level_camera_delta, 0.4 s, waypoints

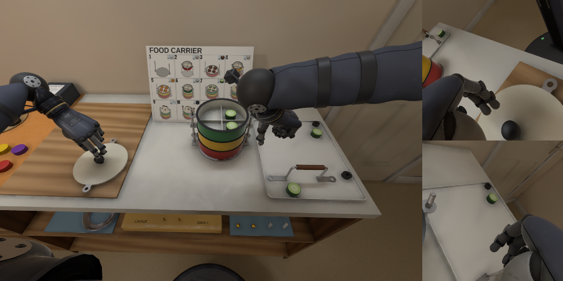R 165 357 336, 1 100 3, 86 -3 51, 29, tips 15 17 124, 15 77 126, 6 44 74, -10 40 66, -22 39 59. L -383 439 352, 0 100 0, -91 0 41, 43, tips 15 -18 124, 24 -76 125, 6 -76 125, -10 -40 66, -21 -39 60. Base. Head 12 48. Camera 1382, 0 74 67, 100 0 0

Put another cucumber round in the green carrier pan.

R586541422516522511501t500500500i500499500m500500500r500500500l501500499 L500500500500500500501t500500500i500500500m500500500r500500500l501500499 B500500500
